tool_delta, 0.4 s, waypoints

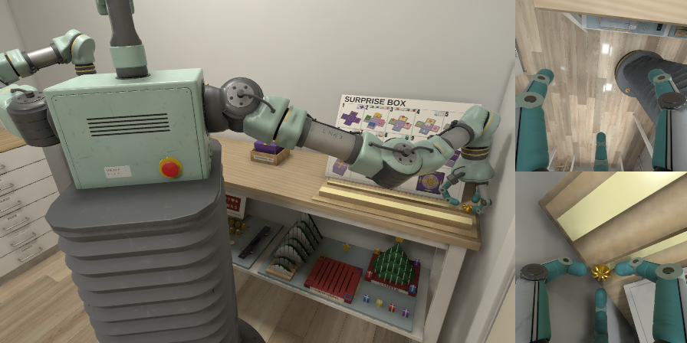R 568 494 730, 12 99 -7, 0 7 100, 44, tips 0 -30 132, 26 15 133, -26 15 133. L -564 286 1044, 0 100 0, 100 0 9, 142, tips 0 82 147, 71 -41 147, -71 -41 147. Base. Camera 1342, -2 44 90, 100 4 0

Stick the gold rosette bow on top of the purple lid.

R500501508500500500501t500500500i500500500m500500500 L500500500500500500500 B500501501
